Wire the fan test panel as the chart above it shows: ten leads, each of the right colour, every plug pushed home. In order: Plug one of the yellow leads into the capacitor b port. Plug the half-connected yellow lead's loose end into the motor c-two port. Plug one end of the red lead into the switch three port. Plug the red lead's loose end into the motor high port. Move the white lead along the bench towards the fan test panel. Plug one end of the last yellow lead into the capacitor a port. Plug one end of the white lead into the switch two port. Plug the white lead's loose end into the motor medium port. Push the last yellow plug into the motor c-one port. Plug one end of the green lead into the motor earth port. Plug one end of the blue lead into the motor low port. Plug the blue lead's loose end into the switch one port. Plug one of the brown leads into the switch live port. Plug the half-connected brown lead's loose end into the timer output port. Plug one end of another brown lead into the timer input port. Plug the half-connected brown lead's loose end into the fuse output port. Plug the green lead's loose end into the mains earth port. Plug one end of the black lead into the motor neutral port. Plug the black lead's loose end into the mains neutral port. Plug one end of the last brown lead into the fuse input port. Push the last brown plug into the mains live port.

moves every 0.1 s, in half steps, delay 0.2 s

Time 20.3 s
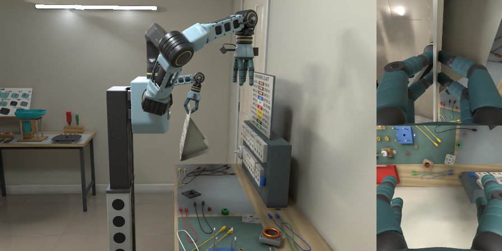C512 R558519573500600501492499600112t519434631i519566631m481566631r481434631e497490538 L504582769475597498596525507000t518503628i519491629m481490630r481502629e442541762

B491544548
B490550554
B488555559
B487558563
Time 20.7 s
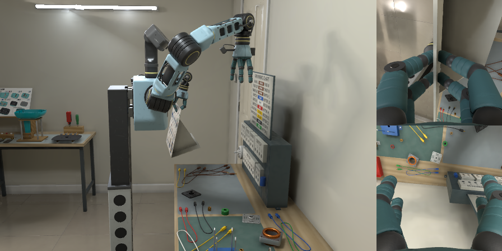C512 R560518607500600500479500598112t519434631i519566631m481566631r481434631e504490562 L480583794475597495595525520000t518503628i519491629m481490630r481502629e420541776

B486560566
Lm500538470r500467473 B486560566
B487559564
B488556560
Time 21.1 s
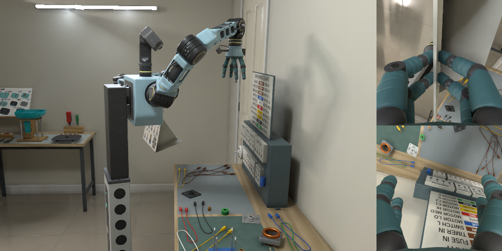C512 R555518652500600500461500592112t519434631i519566631m481566631r481434631e509490597 L441583820477597490589525537000t518503628i519491629m481490630r481502629e386541792

B489551555
B490545549
B492537541
B494529532
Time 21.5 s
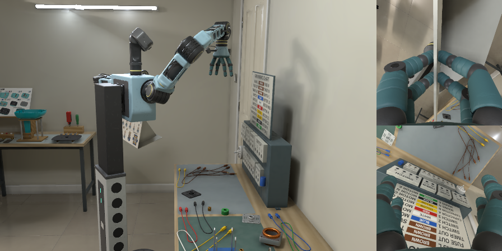C512 R543518691500600500446500584112t519434631i519566631m481566631r481434631e507491628 L404583838479597486582525551000t518503628i519491629m481490630r481502629e354541800

B496520522
B498511512
hold
hold
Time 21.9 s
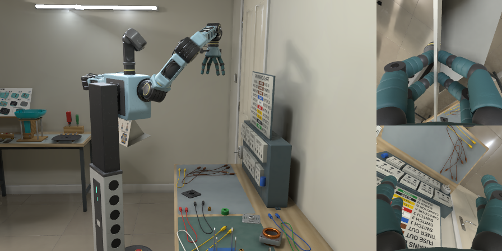C512 R537518706500600500441500580112t519434631i519566631m481566631r481434631e505491641 L387583843480597485578525557000t518503628i519491629m481490630r481502629e340541802

hold
hold
hold
hold
